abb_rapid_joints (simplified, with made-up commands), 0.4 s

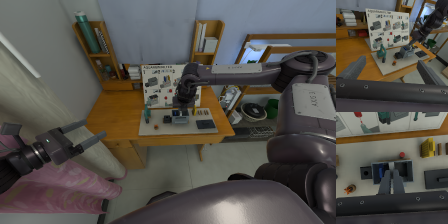R joints 109 50 -116 107 -69 -12 -18, 538 -253 131, 35 -10 -93, -28 -96 0, 5. L joints -23 55 32 143 -50 7 -101, 422 152 290, 58 -76 -30, -76 -63 14, 110. Torso joints 670. Base. Camera 128 -26 619, 63 -22 -74, -33 -94 0
T_ROB_R: MoveAbsJ [108.5,50.0,-115.7,107.1,-69.2,-12.3,-18.4], v10, fine, tool0;
T_ROB_R: g_MoveTo 5.2;
T_ROB_L: MoveAbsJ [-22.6,54.7,32.1,142.5,-49.6,7.2,-100.6], v10, fine, tool0;
T_ROB_L: g_MoveTo 110.0;
Set_torso [669.6];
Set_base [0.0,0.0,0.0];

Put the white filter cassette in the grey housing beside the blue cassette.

T_ROB_R: MoveAbsJ [104.4,49.5,-117.1,105.8,-65.1,-15.7,-19.4], v100, fine, tool0;
T_ROB_R: g_MoveTo 6.3;
T_ROB_L: MoveAbsJ [-22.7,54.7,32.2,142.6,-49.6,7.2,-100.7], v10, fine, tool0;
Set_base [-0.2,-0.1,0.0];
